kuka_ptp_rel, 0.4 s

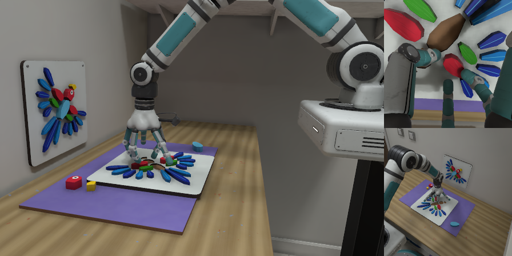R joints 0 43 96 0 41 -39, 626 2 55, 0 0 -100, 77 63 0, 44, tips 0 -30 147, 112 -36 130, 18 24 147, -17 25 147, -110 -35 132. Torso joints 689. Base. Camera 335 817 350, 17 -96 -23, -98 -18 5

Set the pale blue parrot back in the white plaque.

PTP_REL {A1 8.71, A2 -4.32, A3 7.36, A4 -0.01, A5 -3.10, A6 22.90}
GRIP(62.3)
SET_thumb({thumb_x 0.0, thumb_y -6.3, thumb_z 0.0})
SET_middle({middle_x 3.8, middle_y 5.1, middle_z 0.0})
SET_ring({ring_x -3.8, ring_y 5.6, ring_z 0.0})
